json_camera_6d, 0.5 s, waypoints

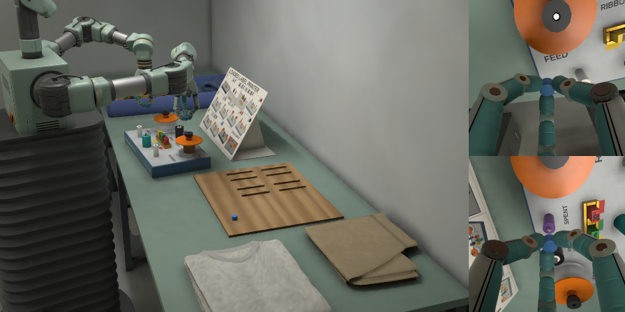R -185 -155 2120, 0 92 39, -96 -11 25, 12, tips 0 -11 146, 14 9 146, -13 7 146. L -359 -218 2265, 0 92 40, 63 31 -71, 13, tips 0 15 146, 12 -7 146, -12 -7 146. Base. Camera 866, 0 -92 -40
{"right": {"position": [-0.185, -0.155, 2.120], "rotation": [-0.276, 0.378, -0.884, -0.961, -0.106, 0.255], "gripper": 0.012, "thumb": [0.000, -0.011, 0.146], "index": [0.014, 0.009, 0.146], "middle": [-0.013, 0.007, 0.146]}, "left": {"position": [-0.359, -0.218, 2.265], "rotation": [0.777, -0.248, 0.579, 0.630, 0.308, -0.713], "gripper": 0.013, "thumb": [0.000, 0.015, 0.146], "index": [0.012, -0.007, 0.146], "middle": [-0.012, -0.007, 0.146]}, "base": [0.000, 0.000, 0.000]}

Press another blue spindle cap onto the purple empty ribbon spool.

{"right": {"position": [-0.184, -0.154, 2.117], "rotation": [-0.276, 0.380, -0.883, -0.961, -0.106, 0.254], "gripper": 0.000, "thumb": [0.000, -0.002, 0.142], "index": [0.002, 0.002, 0.139], "middle": [0.000, 0.002, 0.139]}, "left": {"position": [-0.358, -0.218, 2.262], "rotation": [0.777, -0.249, 0.578, 0.630, 0.310, -0.712], "gripper": 0.000, "thumb": [0.000, 0.006, 0.142], "index": [0.001, -0.001, 0.140], "middle": [-0.002, 0.000, 0.140]}, "base": [0.001, 0.005, 0.001]}
